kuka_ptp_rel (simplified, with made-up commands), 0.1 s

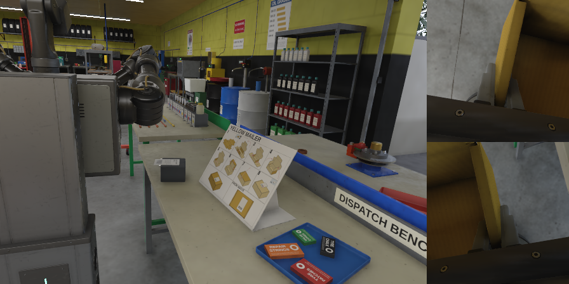R joints 113 8 -119 133 -71 -22 32, 464 -119 935, 45 -1 -89, -1 -100 0, 9. L joints 113 8 -119 133 -71 -22 32, 463 115 936, 46 1 -89, 0 -100 -1, 9. Torso joints 703. Base. Camera -813 -203 1327, 92 -29 -28, -29 -96 5

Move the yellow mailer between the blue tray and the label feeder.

R: PTP_REL {A1 0.03, A2 -0.04, A3 0.01, A4 0.06, A5 -0.03, A6 -0.01, A7 0.10}
R: GRIP(6.3)
L: PTP_REL {A1 0.03, A2 -0.03, A3 0.00, A4 0.07, A5 -0.02, A6 -0.01, A7 0.10}
L: GRIP(6.2)
SET_base({forward -11.8, left 0.0, turn_left -0.35})
